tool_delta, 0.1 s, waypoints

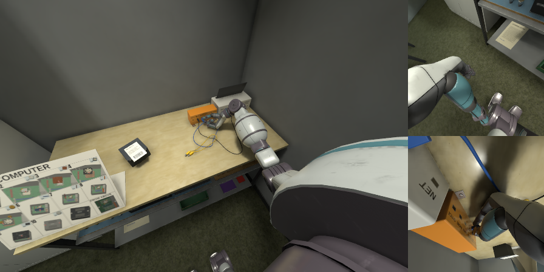R 5 649 719, -92 15 36, 2 94 -34, 0, tips 17 48 152, 24 71 155, 9 56 79. L -233 844 -151, 47 88 7, 88 -47 6, 119, tips 21 14 152, 30 -130 154, 6 -130 154. Base. Head -31 49. Camera 1496, 0 75 66, 100 0 0

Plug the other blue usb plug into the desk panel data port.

R500501502499500500500t506512497i503485495m500499501 L500500500501501500500t500500500i500500500m500500500 B500500500 E501500
